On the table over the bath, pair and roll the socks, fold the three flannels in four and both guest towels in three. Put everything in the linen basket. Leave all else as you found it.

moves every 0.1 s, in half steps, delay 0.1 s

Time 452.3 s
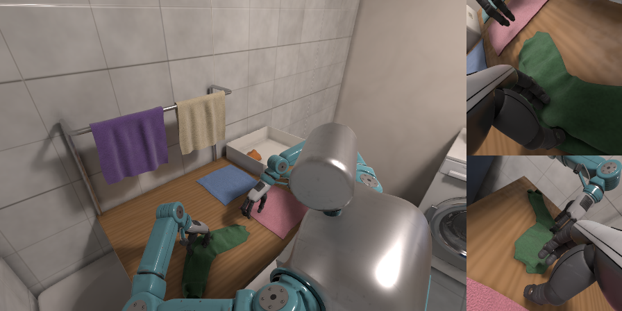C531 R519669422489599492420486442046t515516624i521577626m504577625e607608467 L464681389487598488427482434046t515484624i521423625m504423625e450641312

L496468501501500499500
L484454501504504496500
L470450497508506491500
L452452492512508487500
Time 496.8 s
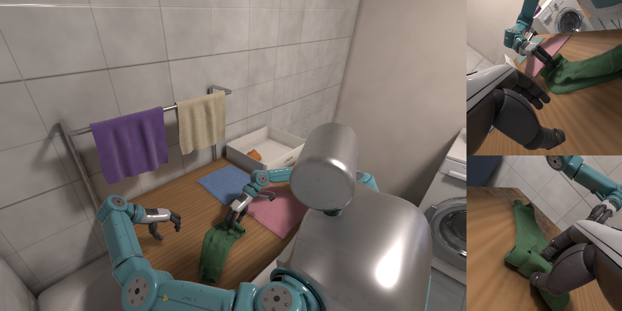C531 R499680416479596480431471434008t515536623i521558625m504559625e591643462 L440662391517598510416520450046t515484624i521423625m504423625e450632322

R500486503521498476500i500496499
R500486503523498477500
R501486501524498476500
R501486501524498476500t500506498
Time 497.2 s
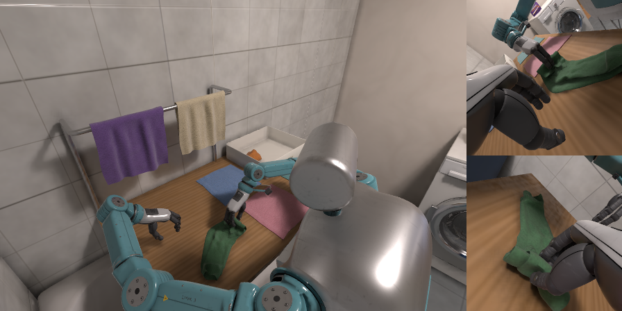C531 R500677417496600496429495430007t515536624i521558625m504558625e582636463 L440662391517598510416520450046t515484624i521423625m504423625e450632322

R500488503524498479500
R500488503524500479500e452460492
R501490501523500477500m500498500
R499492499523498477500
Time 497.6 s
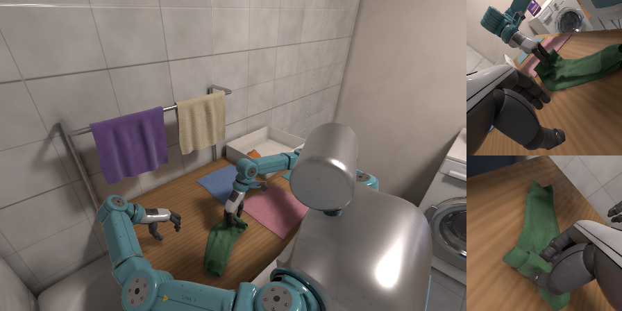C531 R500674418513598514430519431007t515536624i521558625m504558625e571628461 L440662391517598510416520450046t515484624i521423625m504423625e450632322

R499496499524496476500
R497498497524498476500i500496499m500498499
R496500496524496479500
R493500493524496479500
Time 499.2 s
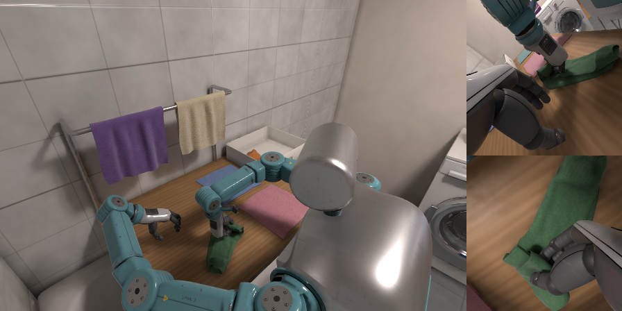C531 R493676410546560565465580451007t515536624i521557625m504558625e535619432 L440663391517598510416520450046t515484624i521423625m504423625e450632322

R488500484476492516500
R488500487478494514500
R491500490484496509500
R495500494490496507500
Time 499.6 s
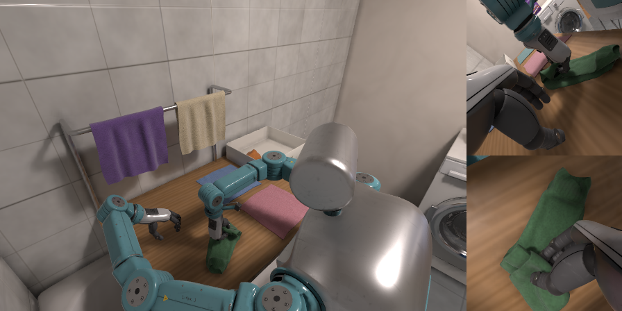C531 R490677406535574557460567437006t515536624i521557625m504558625e538621436 L440662391517598510416520450046t515484624i521423625m504423625e450632322

hold
hold
R500500500497500500500
R500500500491500505500t500503499i500498499m500500499
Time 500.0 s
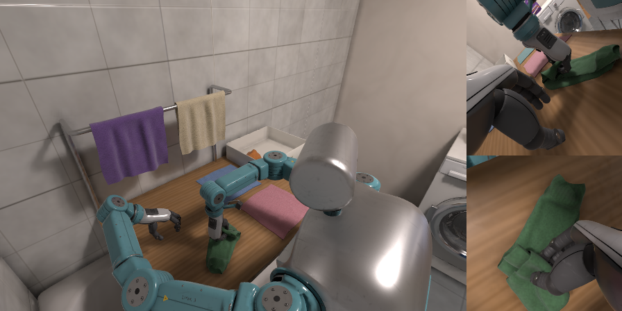C531 R490677405533577555460564435006t515536623i521558625m504558625e539621437 L440662391517598510416520450046t515484624i521423625m504423625e450632322

R500498500484502509500t500495500i500505500m500506500
R500496500481500512500t500487501i500512501m500512501
R499496499481500512500t500486501i500513501m500512501
R500498497481500512500i500509500
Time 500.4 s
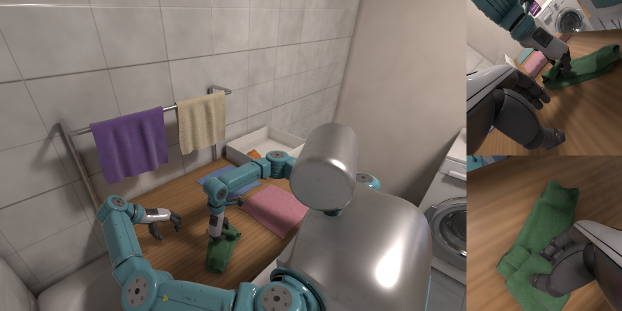C531 R490677405527585546456553428023t515528624i521566626m504567625e544623442 L440662391517598510416520450046t515484624i521423625m504423625e450632322

R499498499481500512500
R499498499480500510500
R500498500480500510500
R500498500481500512500
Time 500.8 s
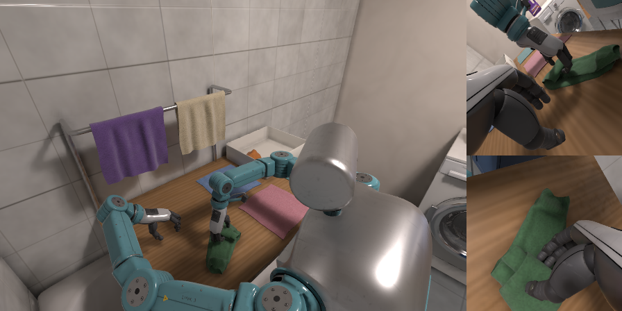C531 R489676404520592533452539421035t515522624i521572625m504572626e549627447 L440662391517598510416520450046t515484624i521423625m504423625e450632322

R500498500482500510500
R499498499490500507500
hold
hold
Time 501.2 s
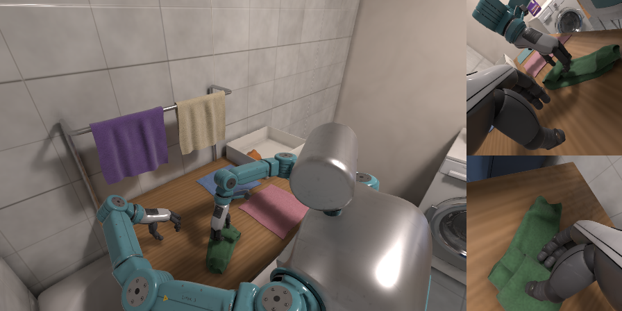C531 R489676403514596524450528418036t515521624i521572625m504572626e552630449 L440662391517598510416520450046t515484624i521423625m504423625e450632322

hold
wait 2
R500488500494500503500t500496500i500504500m500505500
R500476500490500507500t500490500i500510500m500510500e513492512
R501464501482500510500m500509500
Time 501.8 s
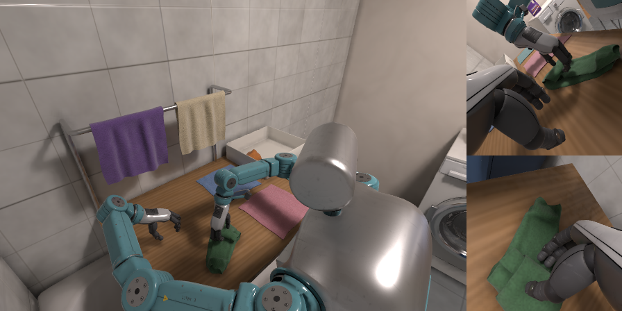C531 R489674403513597521450525417040t515519624i521575625m504575626e554629451 L439662391517598510416520450046t515484624i521423625m504423625e450632322

R503458506477500513500
R509460516475500514500
R517466528475498514500
R523474538475498514500
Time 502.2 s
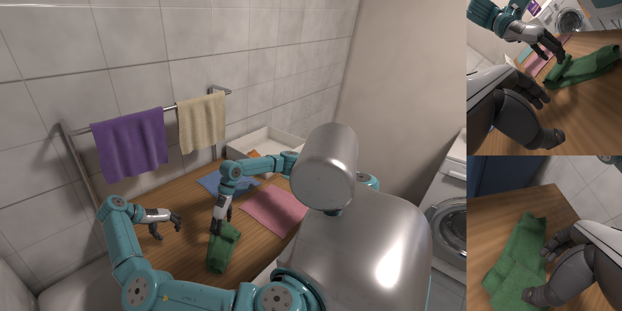C531 R490666405503600505448506415055t515512624i521582625m504582626e562631456 L440662391517598510416520450046t515484624i521423625m504423625e450632322

R529484547477498513500
R531494550481498512500
R530500551482498510500
R526506544484498509500
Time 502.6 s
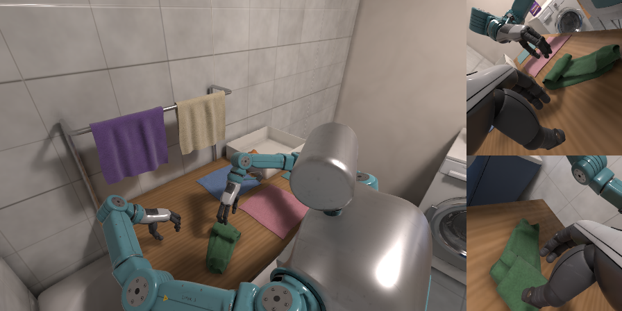C531 R495663414493599489450487414055t515512624i521582625m504582626e576636461 L440662391517598510416520450046t515484624i521423625m504423625e450632322

R523510538485498508500
R517510528490498504500
R510508520494498503500
R505504509
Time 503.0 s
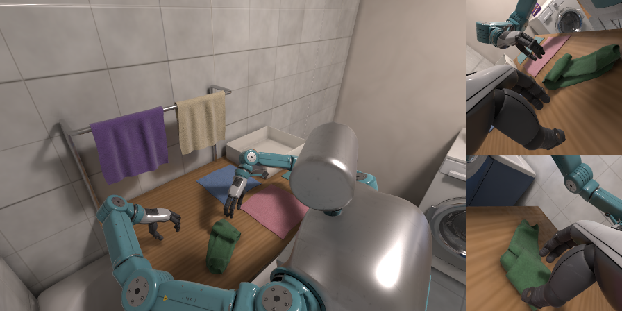C531 R500665421488597480452477415055t515512624i521582625m504582626e583640462 L440662391517598510416520450046t515484624i521423625m504423625e450632322

R503502503
hold
hold
R496504493497502500500t500501500i500499500m500499500
R491508487496504501500e500502500
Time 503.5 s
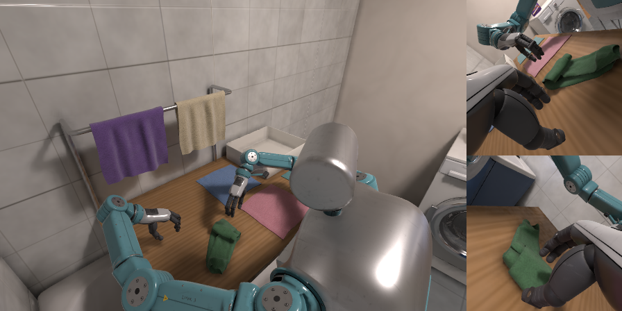C531 R500665422488597479452476415055t515512624i521582625m504582626e583640462 L440662391517598510416520450046t515484624i521423625m504423625e450632322

R488516481496506504500
R487520479496508504500
R488526478493510504500
R488530478491510505500
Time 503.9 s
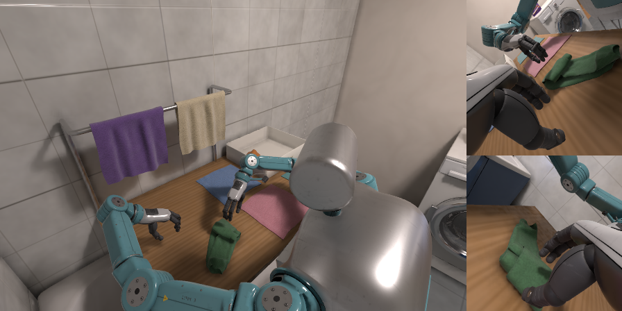C531 R497669418485596476449472419054t515513624i521581625m504581626e583643461 L440662391517598510416520450046t515484624i521423625m504423625e450632322

R490534482491510505500
R491536487494508505500
R495534491497506503500
R497530494
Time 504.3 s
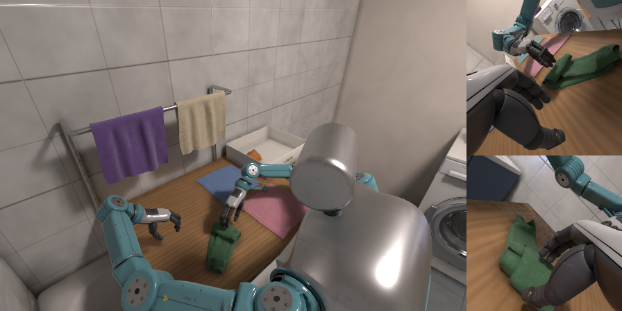C531 R495676414480594472445466424054t515513624i521581625m504581626e585648459 L440662391517598510416520450046t515484624i521423625m504423625e450632322

R497524497
R499518499
hold
hold
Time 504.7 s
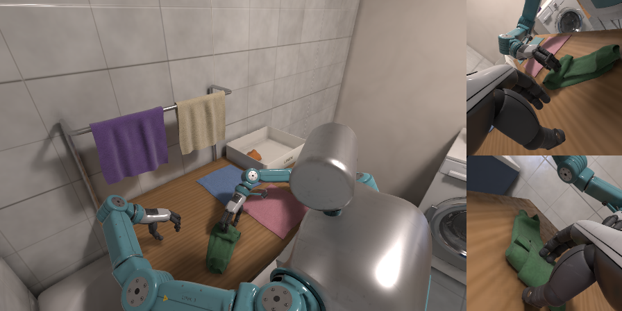C531 R495680413479594472444465425053t515513624i521581625m504581626e585650458 L440662391517598510416520450046t515484624i521423625m504423625e450632322

R500504500t500499500
Rt500502500i500497500m500497500
R499504499499500501500t500505500i500495500m500495500
R496504496497500503500i500495500m500494500
R495504494496500504500t500504500i500495500m500494500
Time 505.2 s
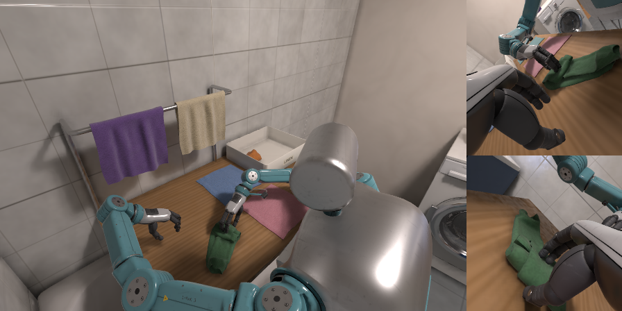C531 R494680413479593472444465425045t515517624i521577625m504577626e585651458 L440662391517598510416520450046t515484624i521423625m504423625e450632322

R497504494494500503500t500504500i500495500m500494500
R497504494494500503500t500504500i500495500m500494500
R497504494496500504500t500504500i500495500m500494500
R496504496496500504500t500504500i500495500m500494499
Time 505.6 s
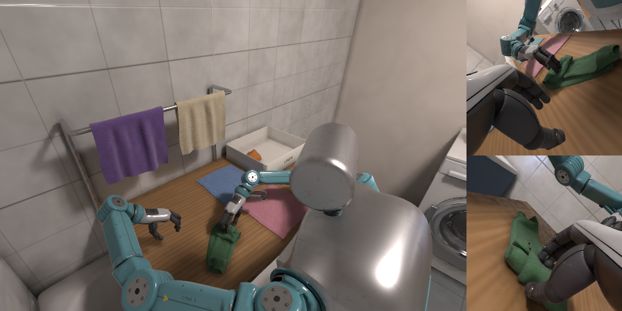C531 R493680412476592469445461426034t515521624i521571625m504570626e585652457 L440662391517598510416520450046t515484624i521423625m504423625e450632322

R495504494496500504500t500503500i500495500m500494499
R495504494496500504500t500504500i500495500m500494500
R497504494494500503500t500504500i500495500m500495500
R497504494494498503500t500504500i500495500m500495500
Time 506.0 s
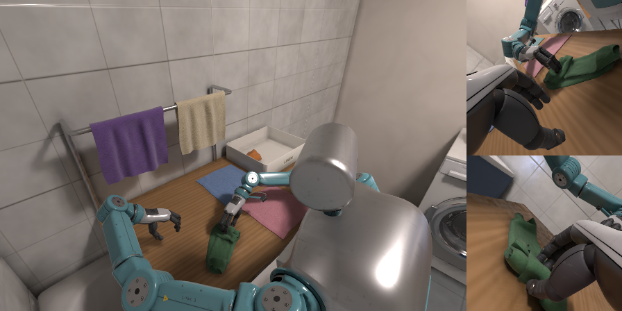C531 R492681411474590465446457428024t515525624i521565626m504564626e585654456 L440662391517598510416520450046t515484624i521423625m504423625e450632322

R496504493t500504500i500494500m500494499
R495504494497500503500t500505500i500494500m500494500
R496504496496500504500t500505500i500494500m500494500
Rt500506500i500493500m500494500
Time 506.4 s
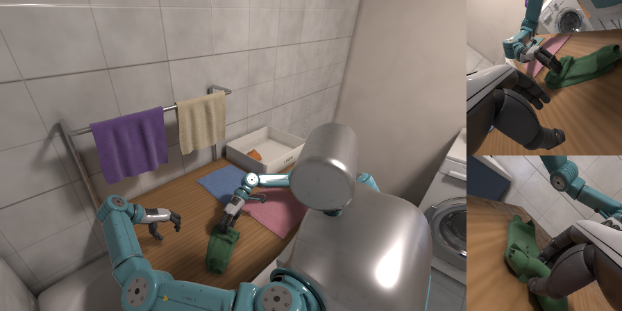C531 R491681409472588463448453429017t515528625i521560626m504559626e585656455 L440662391517598510416520450046t515484624i521423625m504423625e450632322

Rt500502500i500492499m500493499
Ri500491499m500497499
Ri500491498
Rt501509498i499493497m500495498
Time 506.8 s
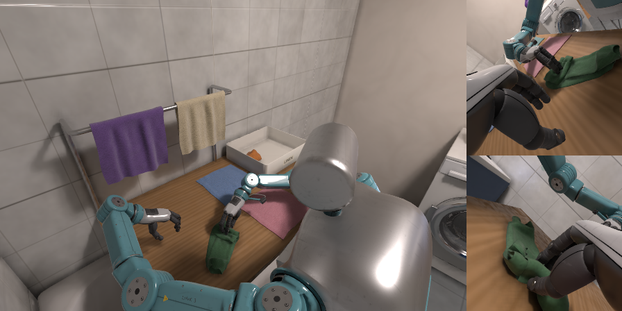C531 R491680409471588462448453429014t515527625i522555627m504557627e585656455 L440662391517598510416520450046t515484624i521423625m504423625e450632322

Rt501513497i499492497m500494498
Rt501514497i499492497
hold
R500504500500500497500
R501500501506500495500m501494497
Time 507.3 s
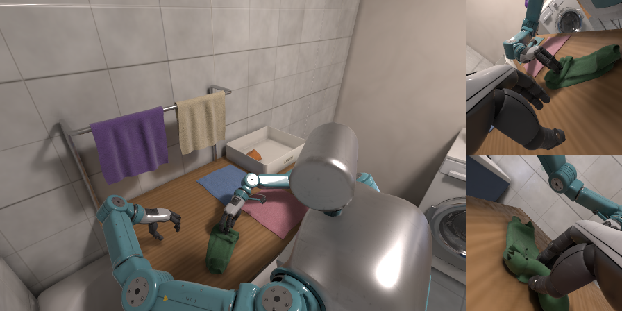C531 R491680409472588462448453429012t514529625i522555627m504557627e585656455 L440662391517598510416520450046t515484624i521423625m504423625e450632322

R503494506512500489500
R505488509518500487500e486460518
R505484512521498484500
R505484512525498483500m500495498
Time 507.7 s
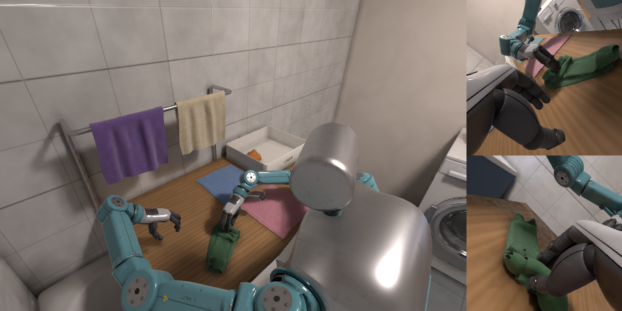C531 R492678411480594472445466424011t514529625i522555626m504555626e582649458 L440662391517598510416520450046t515484624i521423625m504423625e450632322

R504486510525498483500
R504486513525496483500
R505488514525496483500i499492497
R505490514525496483500
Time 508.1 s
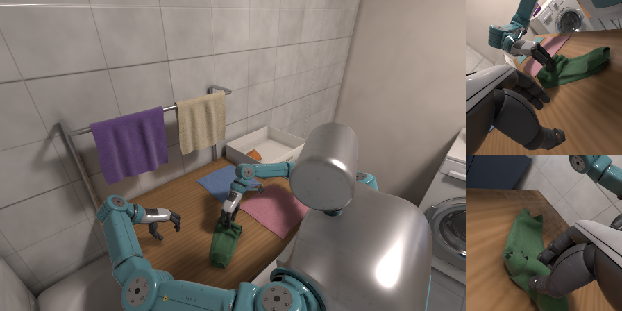C531 R494676414493599490444488418010t514529625i521554626m504555626e576640460 L440662391517598510416520450046t515484624i521423625m504423625e450632322

R506492513525496483500
R504492510525496483500
R501494507525496483500
R499496501526494484500
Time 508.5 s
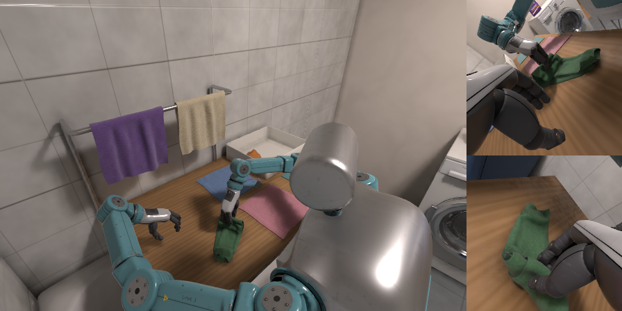C531 R495674417505599509446510416010t514529625i521554626m504554625e569634459 L440662391517598510416520450046t515484624i521423625m504423625e450632322

R497496497526494484500
R497496494526494484500
R498498491526494484500
R495500488526494487500
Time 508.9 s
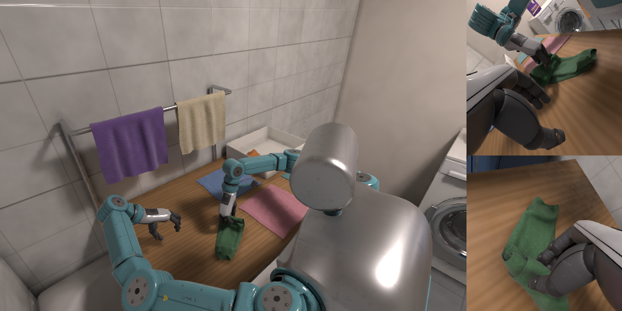C531 R495674417516595528452532418009t514530625i521553626m504554625e560628455 L440662391517598510416520450046t515484624i521423625m504423625e450632322

R494500487526494487500e455470473
R494500487526492484500
R494500484526492484500
R492500483526494487500
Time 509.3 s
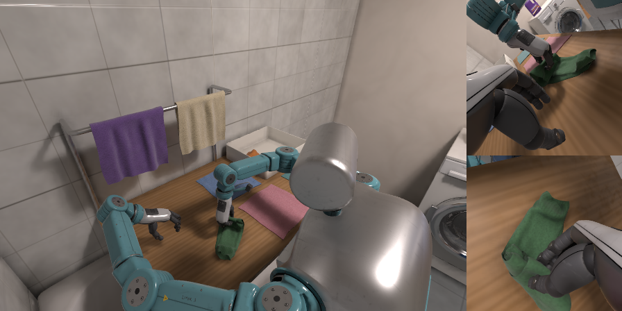C531 R494673415524585547461553424009t514530625i521553626m504554625e550622449 L440662391517598510416520450046t515484624i521423625m504423625e450632322

R491502481525494489500
R490506477519490491500
R490508474512486495500
R490510474506486497500
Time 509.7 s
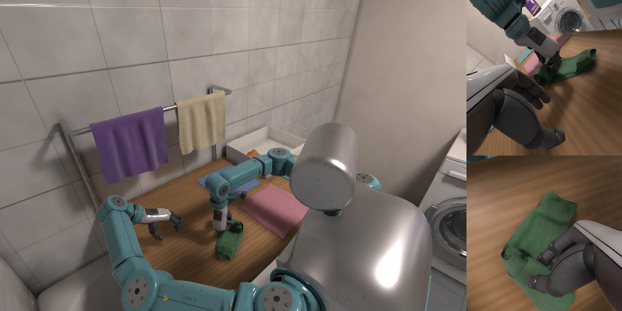C531 R492674411525576560470565430008t515530625i521553626m504554625e542620441 L439662391517598510416520450046t515484624i521423625m504423625e450632322

R491510478503490497500t501511497
R492508483501492499500
R495506488
hold
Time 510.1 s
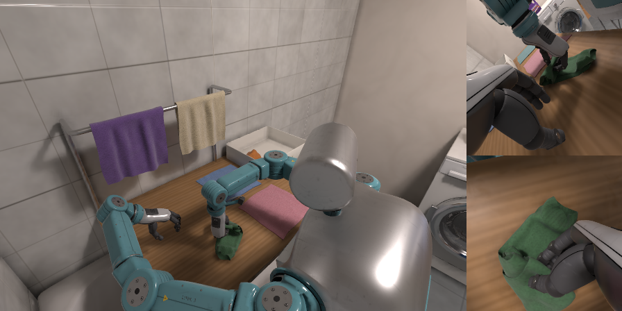C531 R490676407522574563475567430008t515530625i521553626m504554625e539621437 L440662391517598510416520450046t515484624i521423625m504423625e450632322

hold
hold
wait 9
R499498499494500503500
R500498497488500505500t501507498i500498499m500501500
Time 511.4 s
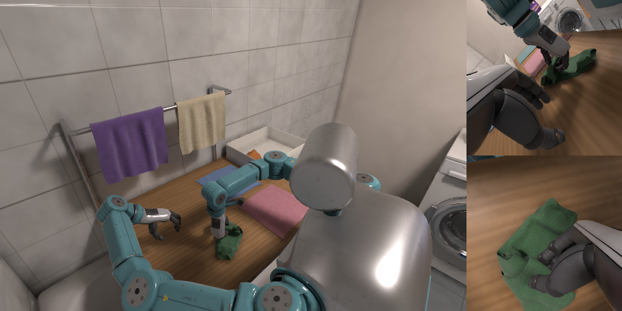C531 R490676407522575562475566429008t515531625i521553626m504554625e540621438 L440662391517598510416520450046t515484624i521423625m504423625e450632322

R500498497486500505500t501498499i500509500m500511500
R499498499486500505500t500490500i500520500m500515500
R497498497486500505500t500488500i500518499m500517500
R500498497486500505500i500513499
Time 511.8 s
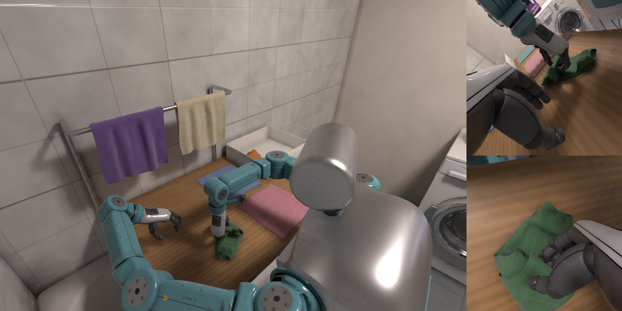C531 R490675406519582554472557423027t515525624i521567626m504566625e542623441 L440662391517598510416520450046t515484624i521423625m504423625e450632322

R500498497486500505500t500496500i500504500
R499498499486500505500t500499500i500501500
R499500499486500505500
R500500497486500505500
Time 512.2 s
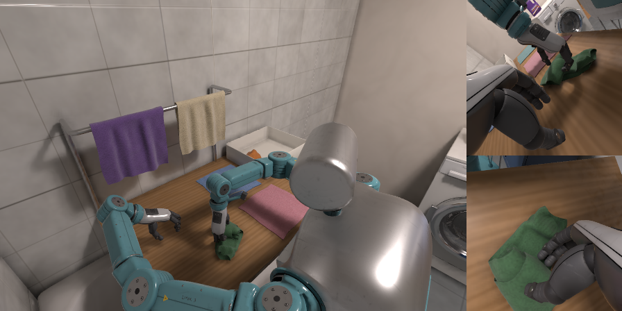C531 R490675405516588545470548417041t515519624i521575625m504574626e545625444 L440662391517598510416520450046t515484624i521423625m504423625e450632322

R499498499486500505500
R499498499486500505500
hold
hold
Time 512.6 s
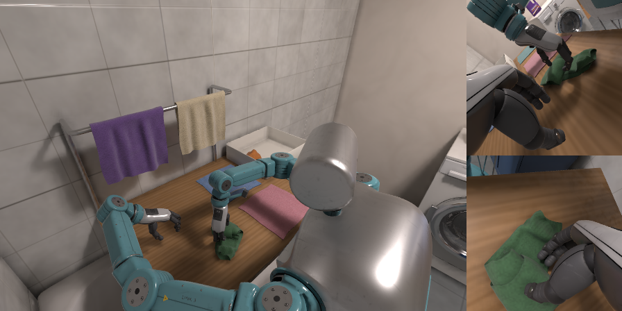C531 R489675405513593536469538413041t515519624i521574625m504575626e548628446 L440662391517598510416520450046t515484624i521423625m504423625e450632322

hold
hold
R499488499491500502500t500499500i500501500m500501500e507492507
R500474497486500505500t500493500i500507500m500507500
R501464499480500507500t500492500i500508500m500508500
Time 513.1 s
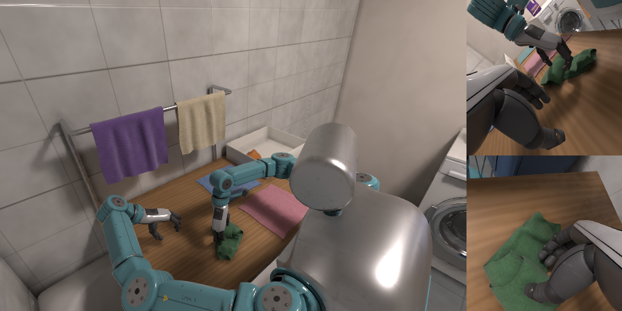C531 R489673404511594532468534411042t515518624i521575625m504575626e549626447 L439662391517598510416520450046t515484624i521423625m504423625e450632322

R501460501473500508500
R505462514468498510500
R508466527470498511500
R515474540471498510500
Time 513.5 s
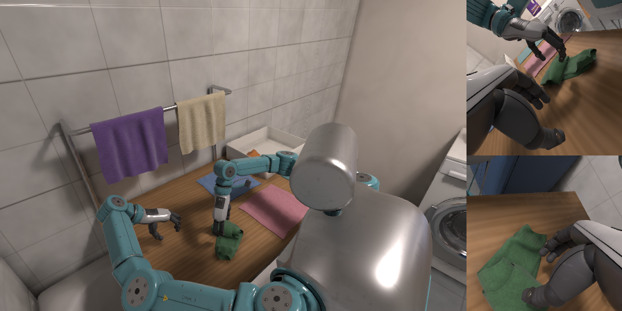C531 R490665405504599513468514406056t515511624i521582625m504583626e556629453 L440662391517598510416520450046t515484624i521423625m504423625e450632322

R518482551473498508500
R519492558473498508500
R519500558473498508500
R518506553475498509500
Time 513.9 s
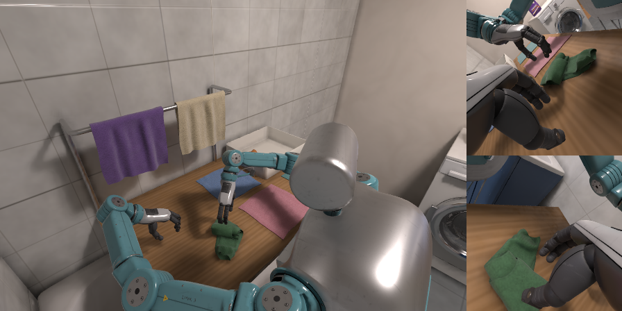C531 R493662415497600492469491405056t515511624i521582625m504583626e567635458 L440662391517598510416520450046t515484624i521423625m504423625e450632322

R516510545478498506500
R511510533484498503500
R506508522491498502500
R502506511
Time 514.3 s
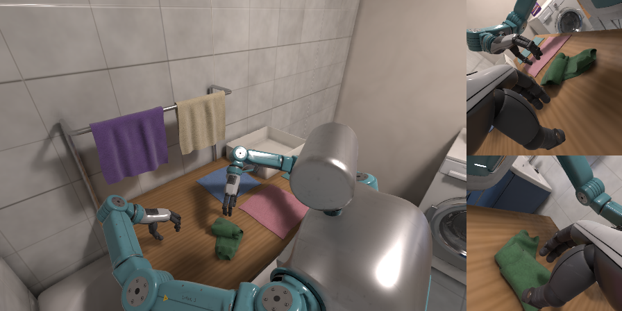C531 R496664423493597478471476407056t515511624i521582625m504583626e572639459 L440662391517598510416520450046t515484624i521423625m504423625e450632322

hold
R500500500500500500500
hold
R501500499t500501500i500499500m500499500
R502506493497504500500
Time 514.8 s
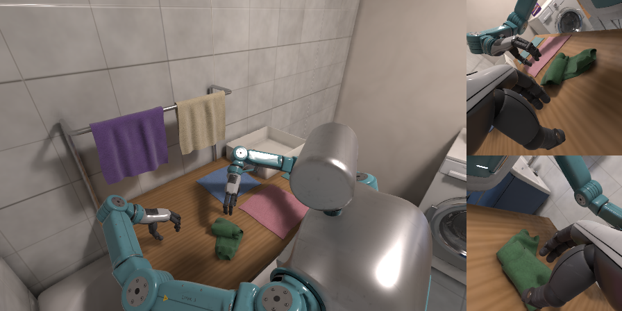C531 R496664424492597477471476407056t515511624i521582625m504583626e572639459 L440662391517598510416520450046t515484624i521423625m504423625e450632322

R501510486496508501500
R501518480496512501500e520512504
R501524477494514503500
R501528477493516504500
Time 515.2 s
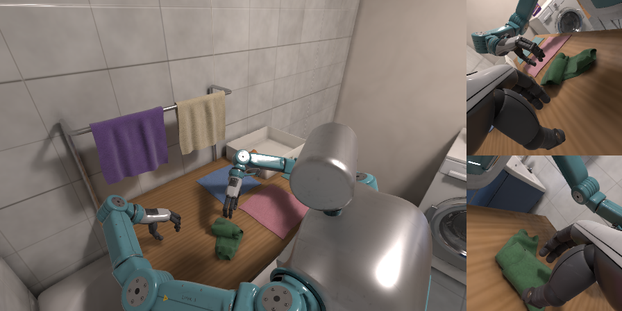C531 R496668420489596474464472411055t515512624i521582625m504582626e576642459 L440662391517598510416520450046t515484624i521423625m504423625e450632322

R501532477491518505500
R500534482491516502500
R499536487494514503500
R498534491496508501500
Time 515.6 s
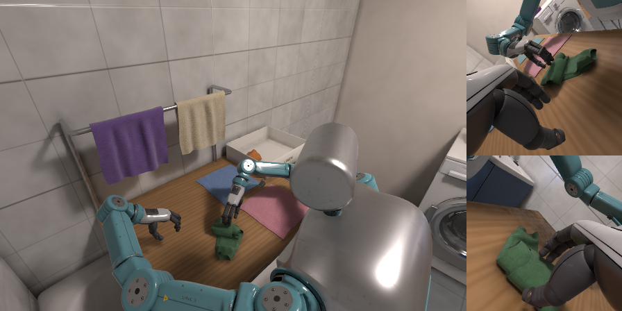C531 R496675416484594471455467417055t515512624i521582625m504582626e582648458 L440662391517598510416520450046t515484624i521423625m504423625e450632322

R497530494
R497524497
R499518499
hold
